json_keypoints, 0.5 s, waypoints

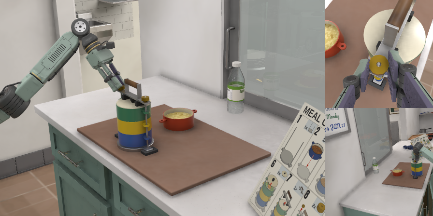R 884 -22 1259, 59 -24 -77, -37 -93 0, 25. Base. Camera 1318 -1709 1819, -15 92 -36, 99 15 -3
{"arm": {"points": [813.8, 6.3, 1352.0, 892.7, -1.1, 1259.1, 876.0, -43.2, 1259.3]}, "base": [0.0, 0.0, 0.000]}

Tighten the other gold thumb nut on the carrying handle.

{"arm": {"points": [822.3, 21.2, 1351.3, 891.2, -11.7, 1258.2, 880.0, -28.7, 1258.1]}, "base": [-0.4, 0.2, -0.001]}
